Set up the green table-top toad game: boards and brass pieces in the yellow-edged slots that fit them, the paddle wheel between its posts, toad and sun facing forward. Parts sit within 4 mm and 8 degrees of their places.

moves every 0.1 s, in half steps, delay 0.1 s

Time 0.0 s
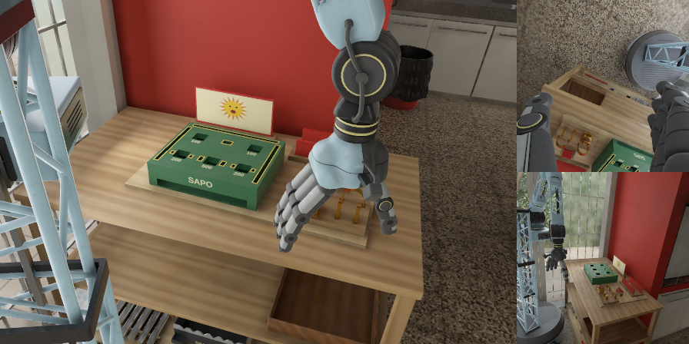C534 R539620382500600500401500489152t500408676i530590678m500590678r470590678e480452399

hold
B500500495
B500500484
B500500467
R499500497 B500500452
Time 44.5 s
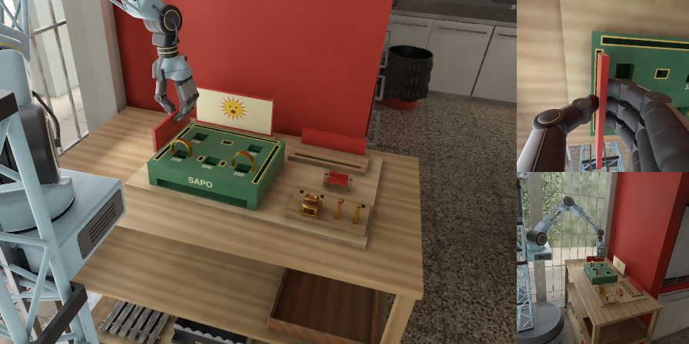C534 R444653550510599494594488468004t500484675i530511678m500511677r470511678e373517484

hold
hold
R498508499
R498516499498502499500
R499518502
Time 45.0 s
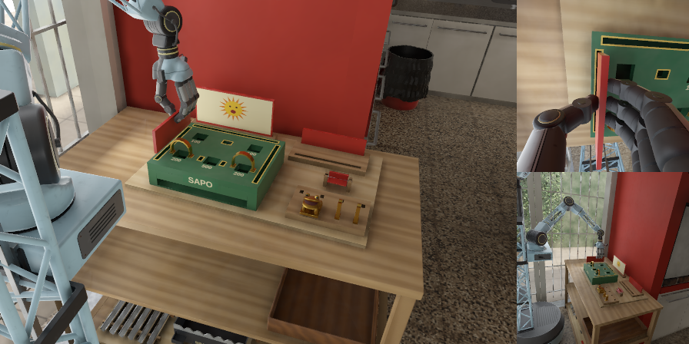C534 R444654550510599494594488468004t500484676i530511678m500511678r470511678e373518485

R500514504497500501500
R501510503496500503500
R503510504
R502510505
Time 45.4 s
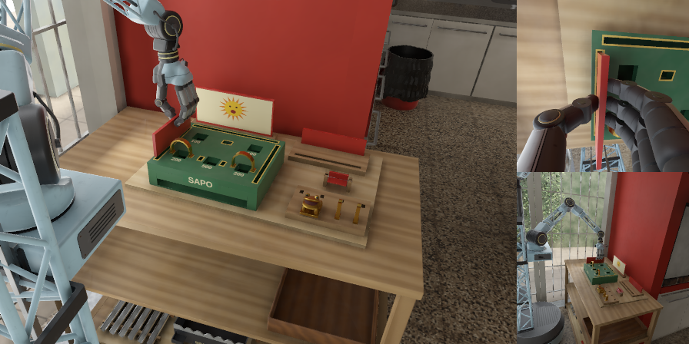C534 R444657550510599492594488468004t500484676i530511678m500511678r470511678e373520486

R501508503
R500510500503500499500
R499514497504500497500
R500518496506500497500
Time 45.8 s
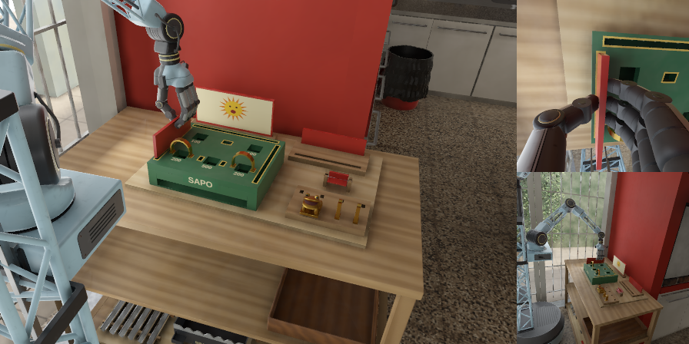C534 R444660551510599492594488468004t500484676i530511678m500511678r470511678e373521487

R498518495506500497500
R500510496505500498500
hold
hold
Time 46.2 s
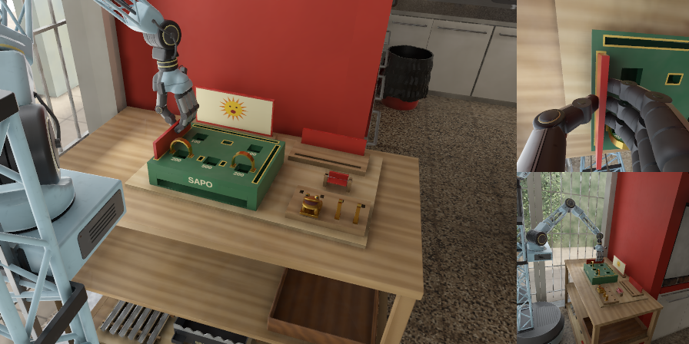C534 R444662550512599496594488467004t500484676i530511678m500511678r470511678e373520487

hold
Rt500511496i500495498m500493498r500494498
Rt500499500i500499500m500499500r500499500
R500498500i500501500m500501500r500501500
R500496500
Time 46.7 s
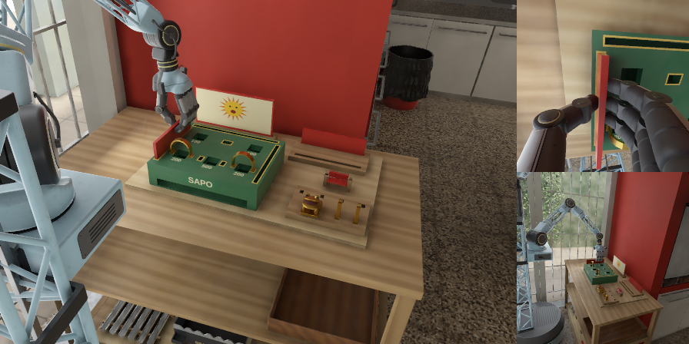C534 R444662550512599496594488467006t500482676i530512678m500512678r470512678e373520487

Rt500500499i500501499m500501499r500501499
R500492500i500501500m500501500r500501500
R500482500t500496500i500506500m500505500r500506500
R501470498t500491500i500510500m500510500r500510500
